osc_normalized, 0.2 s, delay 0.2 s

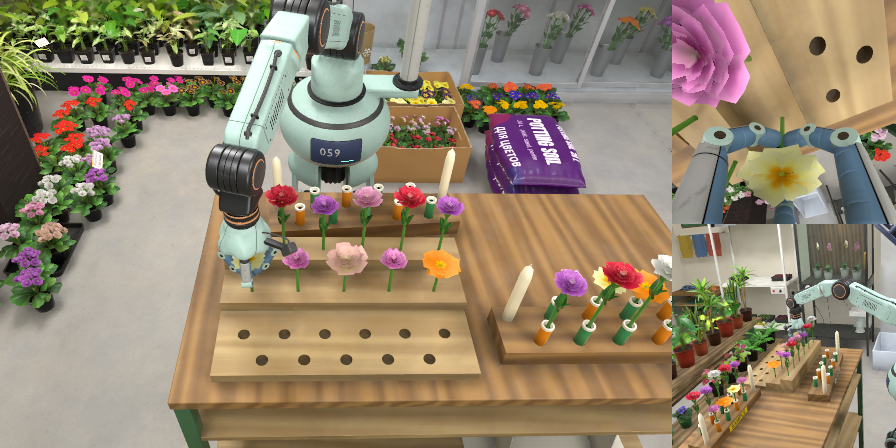R 635 -184 92, 0 -1 -100, 56 -83 0, 2, tips 0 -11 132, 7 4 132, -7 4 132. Base. Camera 1262 -60 820, -73 4 -69, 3 100 3

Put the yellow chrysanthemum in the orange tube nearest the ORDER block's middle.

[0.000, 0.000, 0.062, 0.000, 0.000, 0.000, 1.00, 0.000, 0.000, 0.000, 0.000, 0.000, 0.000, 0.000, 0.000, 0.000, 0.000, 0.000, 0.000]
